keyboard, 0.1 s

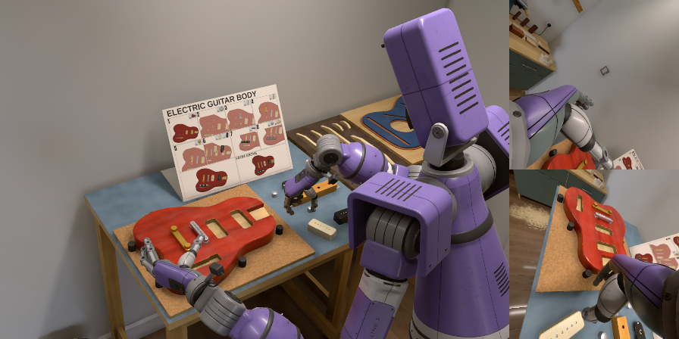R 194 1089 1332, 23 97 8, -97 24 -1, 31, tips 15 15 124, 15 78 125, 6 44 74, -10 40 66. L -134 872 940, -5 0 100, 99 -12 5, 96, tips 15 12 123, 21 -106 124, 4 -106 125, -13 -107 122. Base. Camera 1181, 3 58 81, 100 -5 0

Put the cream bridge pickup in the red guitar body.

R> d10 f3 w1 q7 j2
